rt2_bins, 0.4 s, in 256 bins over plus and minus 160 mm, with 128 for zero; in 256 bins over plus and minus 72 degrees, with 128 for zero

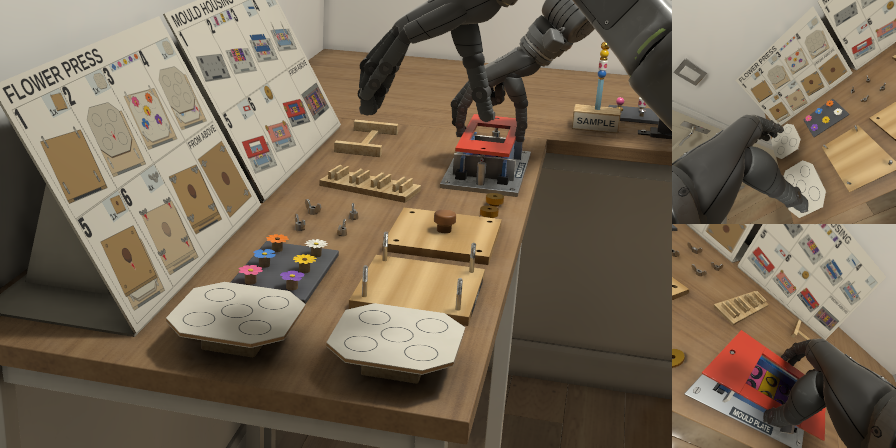R 491 -276 869, 1 1 -100, 100 0 1, 77, tips 15 1 125, 24 93 126, 6 93 126, -10 43 56, -22 42 51. L 499 306 1058, 0 0 -100, -100 0 0, 96, tips 15 12 123, 21 -106 124, 4 -106 125, -13 -107 122, -28 -104 102. Base. Camera 333 1354 1340, 23 -90 -37, -97 -25 3

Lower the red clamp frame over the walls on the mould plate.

0 128 128 125 128 128 128 89 128 128 128 128 128 128 128 128 128 128 128 128 128 128 128 128 128 128 128 128 128 0 128 128 128 128 128 128 128 128 128 128 128 128 128 128 128 128 128 128
